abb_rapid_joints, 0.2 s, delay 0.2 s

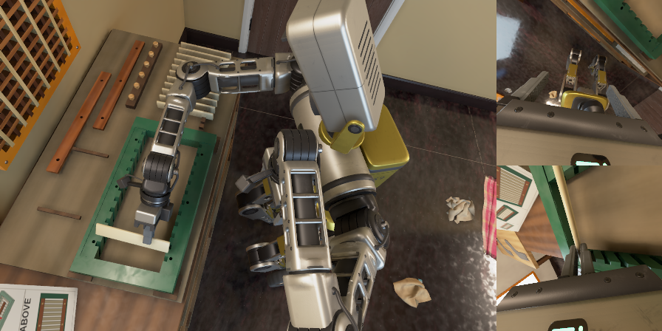R joints 80 13 -81 85 -105 62 -84, 507 99 104, 26 50 -83, -32 -76 -56, 7. L joints 127 37 -77 130 -44 96 -81, 217 103 285, 0 0 -100, 0 -100 0, 110. Torso joints 363. Base. Camera 403 340 950, -20 -42 -89, -97 20 12
T_ROB_R: MoveAbsJ [80.4,12.8,-81.1,85.0,-105.4,62.2,-84.2], vmax, fine, tool0;
T_ROB_R: g_MoveTo 6.8;
T_ROB_L: MoveAbsJ [127.4,37.2,-77.3,129.8,-44.3,95.8,-81.4], vmax, fine, tool0;
T_ROB_L: g_MoveTo 110.0;
Set_torso [362.7];
Set_base [0.0,0.0,0.0];

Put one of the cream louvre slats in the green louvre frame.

T_ROB_R: MoveAbsJ [79.6,11.4,-81.8,83.4,-107.1,60.5,-84.2], vmax, fine, tool0;
T_ROB_R: g_MoveTo 0.1;
T_ROB_L: MoveAbsJ [127.4,37.3,-77.3,129.8,-44.3,95.7,-81.4], vmax, fine, tool0;
